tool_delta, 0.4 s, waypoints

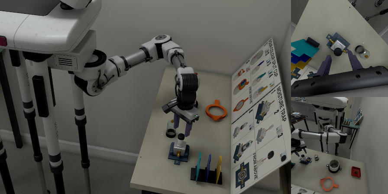R 183 909 1025, 0 100 1, -66 -1 75, 50. Base. Camera 1037, 3 59 80, 100 -4 0

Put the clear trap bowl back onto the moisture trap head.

R486526487500500399500 B500500500
